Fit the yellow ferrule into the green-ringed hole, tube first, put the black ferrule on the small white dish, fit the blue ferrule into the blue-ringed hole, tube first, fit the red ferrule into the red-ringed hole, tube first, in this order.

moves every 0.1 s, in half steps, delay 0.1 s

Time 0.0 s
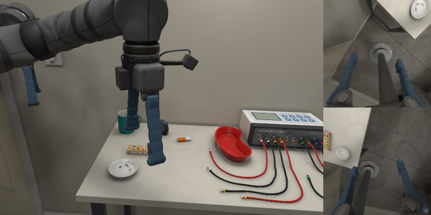C523 R492563348500600500542500409124e424517394 L390572434500600500542500409124e323504484

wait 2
R502498498498502498500
R508496497499502496500
R513494494497504494500e504518500
R519492490495506489500e506528501
R526490489494508487500e506536503
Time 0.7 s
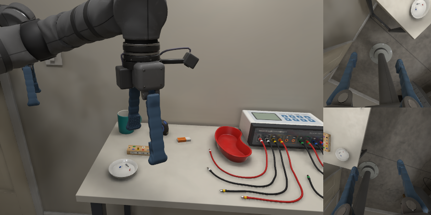C523 R493562347503600498541497409124e425519394 L390572434500600500542500409124e323504484

R530486490492508483500e506540503
R535482492491508479500e506548503
R539476495489508474500e506556503
R542472499487508472500e504564500
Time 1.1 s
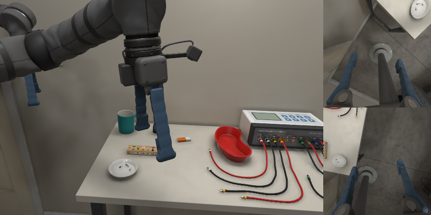C523 R499559346514599493535488407124e426527394 L390572434500600500542500409124e323504484

R544468505486506470500e504570499
R546466516484502468500e502578496
R546462532484498466500e499584496
R544464548484494464500e497590492
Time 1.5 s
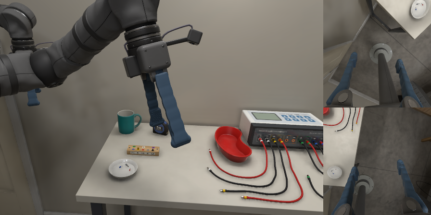C523 R507553347531594483529474408124e426540394 L390572434500600500542500409124e323504484

R540466568484488464500e491596489
R531474587482482464500e488600486
R522484610482476466500e482604482
R511500634484470468500e477608477
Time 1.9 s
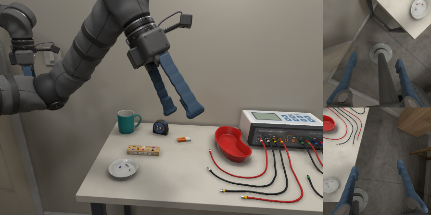C523 R513548357549584477527460412124e425552393 L390572434500600500542500409124e323504484

R499516655483464472500e475608471
R484532673485458474500e472606464
R470544688489452476500e475600459
R459550696495450477500e482590451
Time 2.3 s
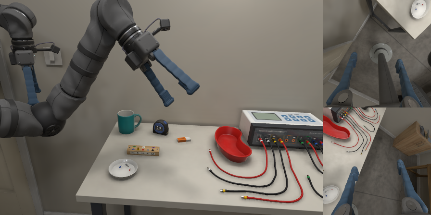C523 R513550387570569482536443426124e420576386 L390572434500600500542500409124e323504484

R452552702503448478500e495578443
R444554705511446479500e512562435
R436558704518444484500e527546429
R425568694521442493500e542530425
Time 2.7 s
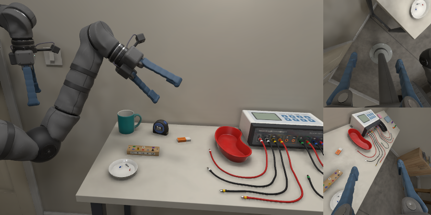C523 R504559423581558505548438439124e421587376 L390572434500600500542500409124e323504484

R413582681520444502500e554512426
R404594657516448514500e563492431
R401600631511454526500e568472440
R407600599506462535500e573450451
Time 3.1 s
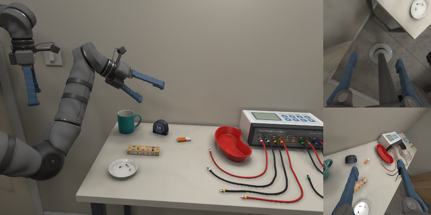C523 R488574454574557536567444451124e430587365 L390572434500600500542500409124e323504484

R421594567501472540500e576432459
R441582535495482544500e573418465
R463570505491494543500e568412470
R482560482489504543500e562408472
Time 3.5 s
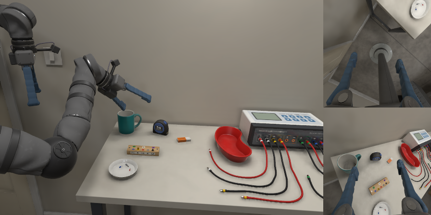C523 R475591466553572545584461463124e442575359 L390572434500600500542500409124e323504484

R499550464489512543500e556410473
R512540451487520541500e548412472
R519530442487524539500e540418471
R524522438490528535500e534426472
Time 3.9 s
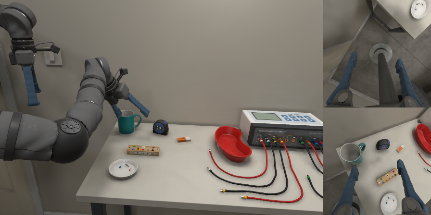C523 R474601459538586535588479458124e451560354 L390572434500600500542500409124e323504484

R526518439492530533500e528434471
R526514441492530529500e521442474
R523510446493528525500e517450478
R520506452493524521500e515458480
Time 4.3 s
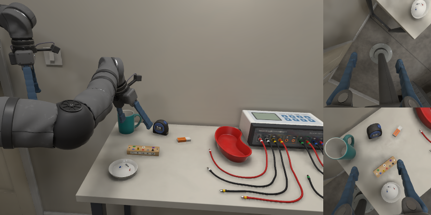C523 R477604450527593526583491445124e455552350 L390572434500600500542500409124e323504484

R519502460496522518500e510466483
R516500468496518514500e508474487
R511500477497514510500e505480491
R506500485
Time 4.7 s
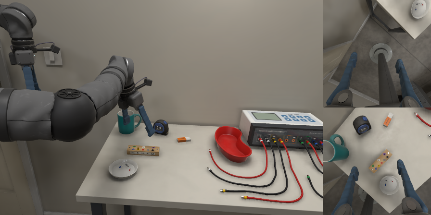C523 R481605442519596520574499433124e457545346 L390572434500600500542500409124e323504484

R503500494500504502500
hold
hold
R500512500500500500460
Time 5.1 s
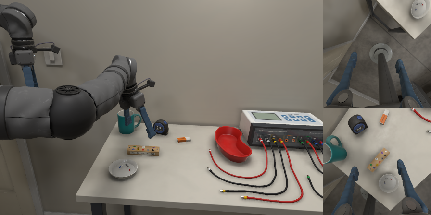C523 R482605440518597519572500431124e457544346 L390572434500600500542500409124e323504484

R500526502500500500460
R500544504500500500460
R499556506
R501564506500498500460
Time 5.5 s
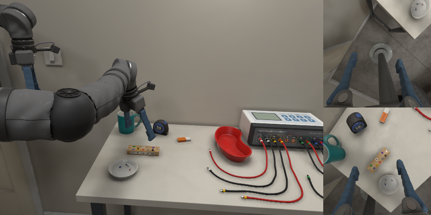C523 R482610441518597519572500431101e457547346 L390572434500600500542500409124e323504484

R501566504500498500460
R501556504500498500460
R500542504500500500460
R500524502500500500460
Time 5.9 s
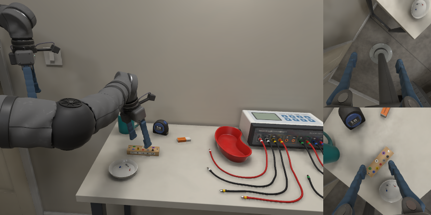C523 R482621442517597519573500432047e455553348 L390572434500600500542500409124e323504484

R500512500500500500470
hold
R500500500
hold
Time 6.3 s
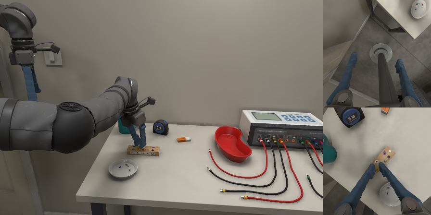C523 R482623442517597518573500432012e455553348 L390572434500600500542500409124e323504484

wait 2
R500508502
R500516502
R498520502
R498516502
R498514502
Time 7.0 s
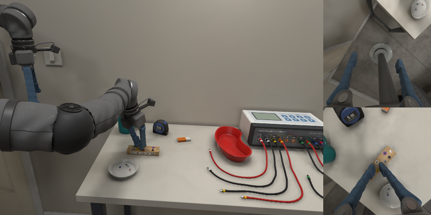C523 R482625442517597518573500431012e455555349 L390572434500600500542500409124e323504484

R500510500
R500508500
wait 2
R500504500
R500500500
R498498498
R496496498
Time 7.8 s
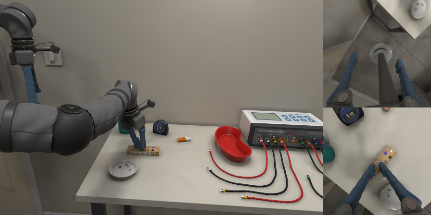C523 R482626442517597518573500432012e454555349 L390572434500600500542500409124e323504484

R496496498
hold
hold
hold
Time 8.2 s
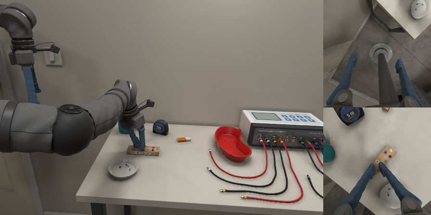C523 R481626442517597519573500432012e455555348 L390572434500600500542500409124e323504484

R500502498
hold
R500504500
R500504500
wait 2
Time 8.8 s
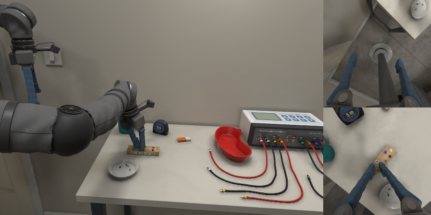C523 R481626442518597519573500432012e455555348 L390572434500600500542500409124e323504484

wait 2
R500502500500500500494
R500500500500500500494
R500500500500500500494
hold
R500500500500500500493
hold
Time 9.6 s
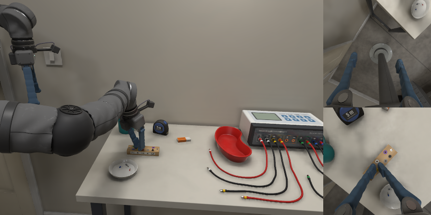C523 R481626442517597519573500432005e455555348 L390572434500600500542500409124e323504484

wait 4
R500492500
R500486500
R500478500
R500474500
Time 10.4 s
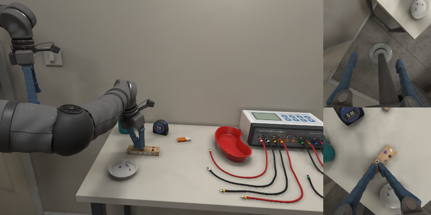C523 R481625442518597519573500432005e455554348 L390572434500600500542500409124e323504484

R498476504
R491482511
R481492524
R474498531
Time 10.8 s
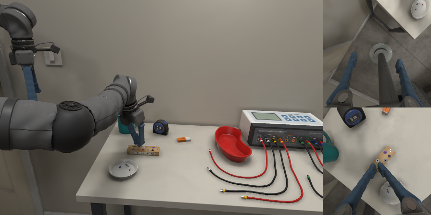C523 R480621443518597519573500432005e455553349 L390572434500600500542500409124e323504484

R477506525
R486510516
R493510507
hold
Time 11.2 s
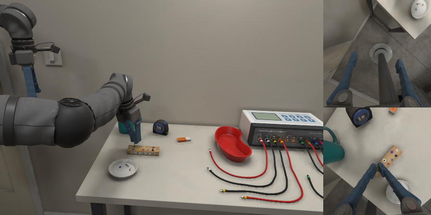C523 R477622447517597518573500431005e454553353 L390572434500600500542500409124e323504484

hold
R500500500
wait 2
R500502498
R500506498
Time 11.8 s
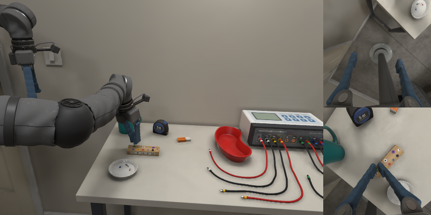C523 R476622447517597519573500432005e453553353 L390572434500600500542500409124e323504484

hold
R500506500
hold
R500504500
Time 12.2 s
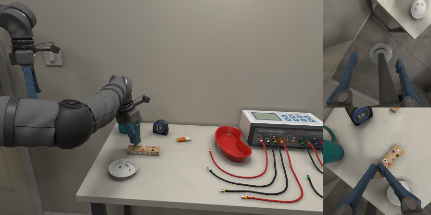C523 R476623447517597518573500432005e453554352 L390572434500600500542500409124e323504484

hold
hold
hold
R500502502
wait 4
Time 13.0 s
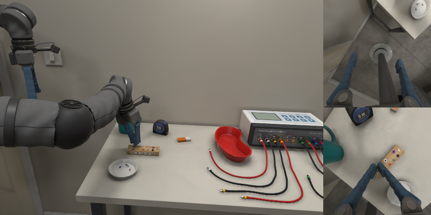C523 R476624447518597519573500432005e453554353 L390572434500600500542500409124e323504484

R500504500
R500508500
R500510500
R500510500
R500510500
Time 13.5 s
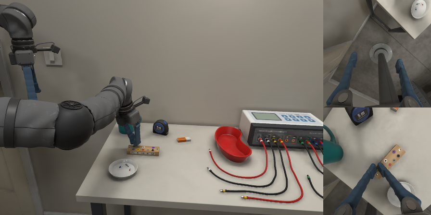C523 R476625447517597519573500432005e453555353 L390572434500600500542500409124e323504484

R500510500
hold
hold
hold
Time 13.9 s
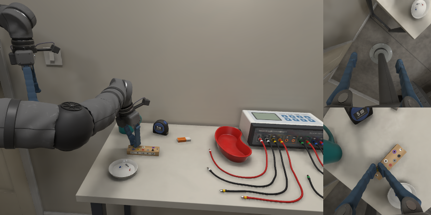C523 R476626447517597519573500432006e453555353 L390572434500600500542500409124e323504484

R500500500500502500510
R500500500500502500507
hold
hold
hold
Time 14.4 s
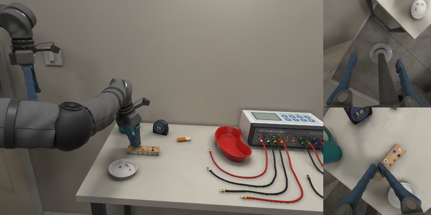C523 R476626447518597518572500431013e453555353 L390572434500600500542500409124e323504484

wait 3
R500492500
R502482500
R508472497
R519470492502502498496
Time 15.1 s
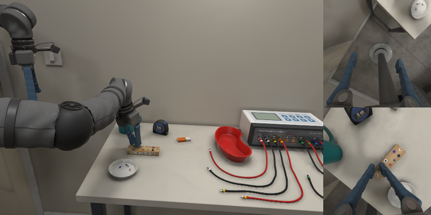C523 R477624447518597518572500431013e453554353 L390572434500600500542500409124e323504484

R544478485504504497500
R569490478507506493500e511490473
R582498474507508493500
R580502474507508493500
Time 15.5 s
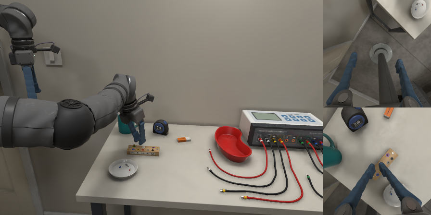C523 R483621445520596520571500430009e454553350 L390572434500600500542500409124e323504484

R561504479507506493500
R544510483505504495500
R525514491
R512516498
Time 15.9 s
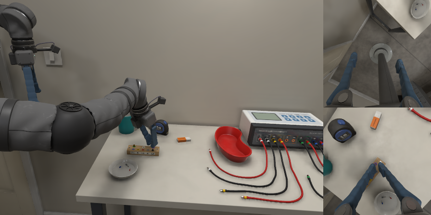C523 R495622441525594523568500427008e455553346 L390572434500600500542500409124e323504484

R504518500
R500516502
hold
hold
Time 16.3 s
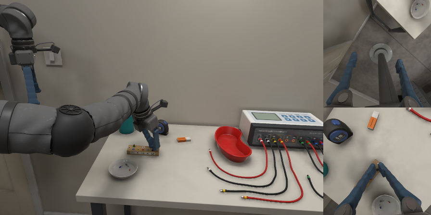C523 R496625441525594523568500427008e455555347 L390572434500600500542500409124e323504484

hold
R500502500
R500504500
R500506500
R498506500
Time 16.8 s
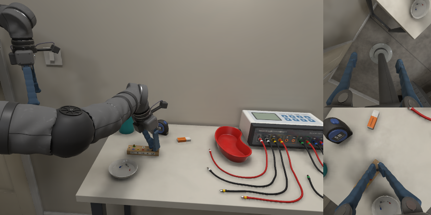C523 R496626441525594523568500427008e455555347 L390572434500600500542500409124e323504484

hold
hold
R500502500500500500497
hold
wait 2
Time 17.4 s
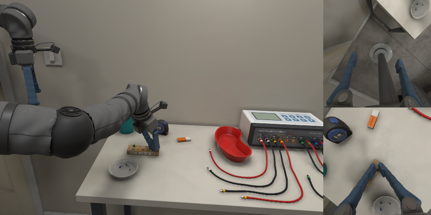C523 R496626441525594523568500427008e455555347 L390572434500600500542500409124e323504484

hold
hold
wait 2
R500494500
R500486500
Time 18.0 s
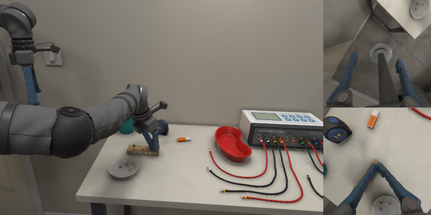C523 R496626441525594523568500427002e455555347 L390572434500600500542500409124e323504484

R500480500
R500476500
R498476498500498500500
R493476491502494500500
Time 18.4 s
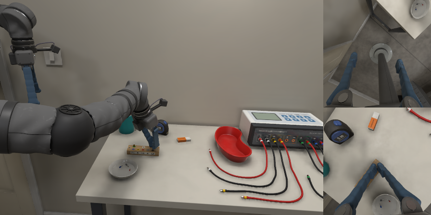C523 R496622441525594523568500427002e456554346 L390572434500600500542500409124e323504484

R477482473504482500500
R458492452508466501500
R438500432510452499500
R425502420514442498500
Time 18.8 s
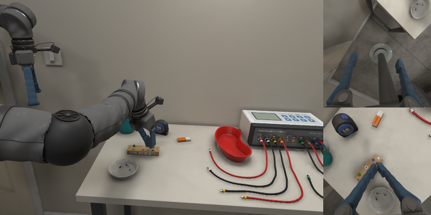C523 R491620435522593529577502436002e457553338 L390572434500600500542500409124e323504484

R420500413517438496500
R418502411519438494500
R420502413519442492500
R424504418521446491500
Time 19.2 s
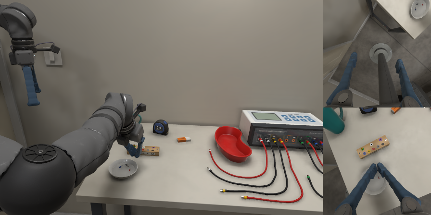C523 R476620419511588546596503472002e457555306 L390572434500600500542500409124e323504484

R438510434517456492500
R454520450515468494500
R473528472508482497500
R487534488
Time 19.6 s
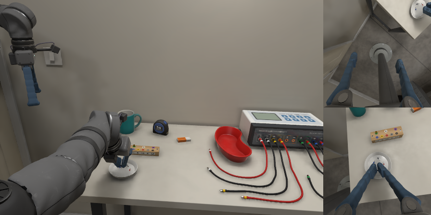C523 R467623409504583556600500494002e453554291 L390572434500600500542500409124e323504484

R496528498
R500522500e501500504
hold
R502504500
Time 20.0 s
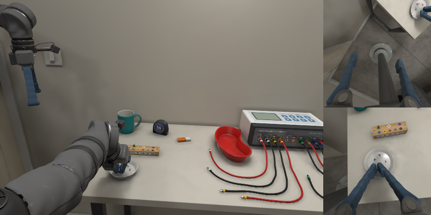C523 R466627409503583556600500495002e453555291 L390572434500600500542500409124e323504484

hold
hold
hold
R500500500500500500506
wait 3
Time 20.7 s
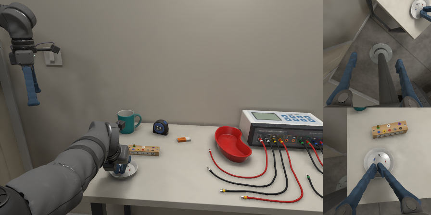C523 R466627409503583556600500495004e453555291 L390572434500600500542500409124e323504484

hold
hold
hold
hold
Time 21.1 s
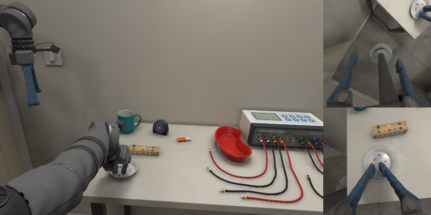C523 R466627409503583556600500495012e453555291 L390572434500600500542500409124e323504484

R500490500
R500480500498500502500
R499478506489508507500
R499486512478518513500
R496496516468528516500
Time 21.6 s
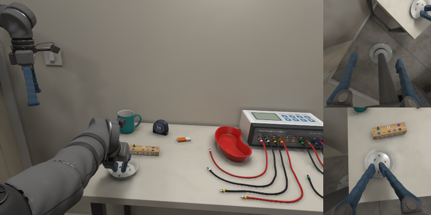C523 R466625409503585553600502492012e454554294 L390572434500600500542500409124e323504484

R496502518464532518500
R496506518462536515500
R496506518462538515500
R496506518462538513500
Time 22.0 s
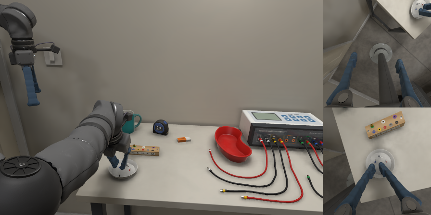C523 R466625412502594533595509471012e458554310 L390572434500600500542500409124e323504484

R496506518462540511500
R498506516461540507500
R498508516463536505500
R499512512473526503500
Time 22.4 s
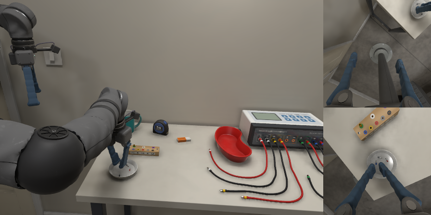C523 R465626415500599511585505447012e459551327 L390572434500600500542500409124e323504484

R497516506484516500500
R500512502492508499500
hold
R500502502
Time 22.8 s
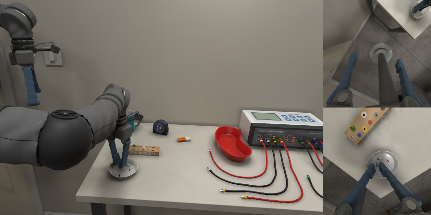C523 R465628416500600500579500439012e459551334 L390572434500600500542500409124e323504484

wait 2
R500502500500500500495
hold
R498504500
R498504500
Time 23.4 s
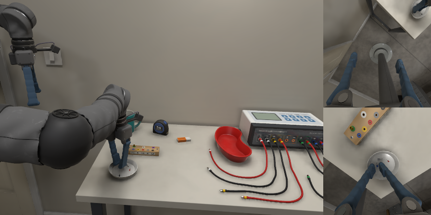C523 R465629416500600500579500439012e458551334 L390572434500600500542500409124e323504484

R498504500
R500504500
R500504500
R500504500
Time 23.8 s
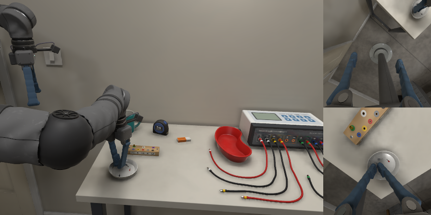C523 R465630416500600500579500439004e458552334 L390572434500600500542500409124e323504484

R500504500
R500506500500504500500
R500506498500516500500
R500504498500532500500
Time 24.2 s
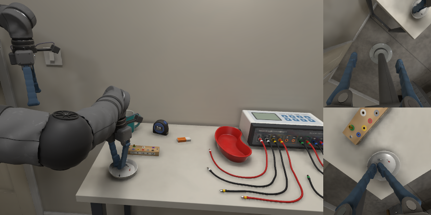C523 R464630416500600500579500438004e458552334 L390572434500600500542500409124e323504484

R502502498500552500500
R502500498500570500500
R502502498500582502500
R500500498500584502500
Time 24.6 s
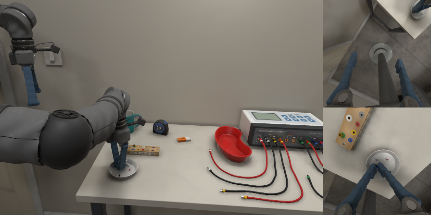C523 R465631416500600500559500419004e458551334 L390572434500600500542500409124e323504484

R500500498500572500500
R500500500500554500500
R500500500500532500500
hold
